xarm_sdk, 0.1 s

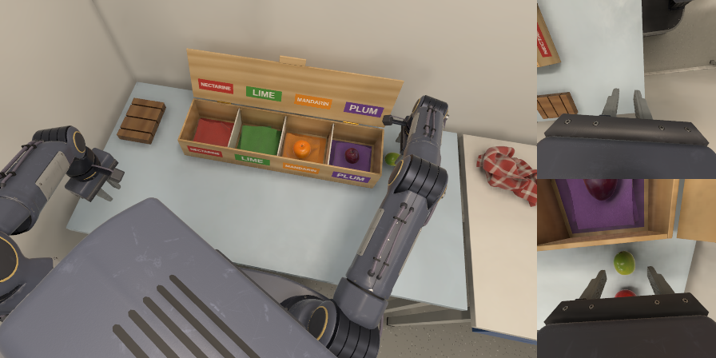R 657 -376 77, 4 0 -100, 100 0 4, 74. L 281 401 242, 0 -1 -100, -98 20 0, 26. Base. Camera 37 -58 1003, 42 8 -90, 19 -98 0
right.set_servo_cartesian([656.9, -376.4, 77.1, 177.8, 0.0, 89.9])
right.set_gripper_position(568)
left.set_servo_cartesian([281.4, 401.0, 242.4, -179.9, -0.4, -101.8])
left.set_gripper_position(200)
base.move(0.0, 0.0, 0.0)

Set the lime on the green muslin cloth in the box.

right.set_servo_cartesian([657.1, -376.2, 71.4, 177.9, 0.0, 89.9])
left.set_servo_cartesian([281.5, 401.2, 242.3, -179.9, -0.4, -101.8])
base.move(0.0, 0.1, 0.0)
